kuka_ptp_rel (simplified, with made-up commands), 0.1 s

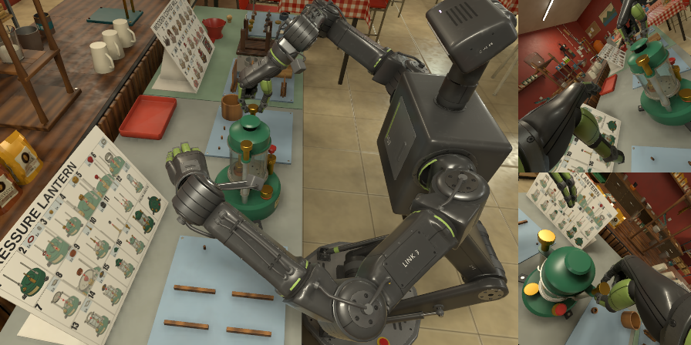R joints 109 34 -81 111 77 -89 66, 468 -73 271, 0 -2 -100, 98 17 0, 11, tips 17 28 124, 16 64 125, 7 45 70, -10 42 63, -21 40 57. L joints 78 49 -54 79 115 -69 -41, 564 189 244, 13 -35 -93, -36 85 -38, 96, tips 15 24 116, 21 -118 117, 4 -118 118, -12 -119 114, -28 -114 95. Torso joints 338. Base. Camera 411 702 808, 3 -71 -71, -99 -9 5

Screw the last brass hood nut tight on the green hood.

R: GRIP(18.4)
R: SET_thumb({thumb_x -0.1, thumb_y -2.2, thumb_z 0.4})
R: SET_index({index_x 0.7, index_y 1.9, index_z 0.0})
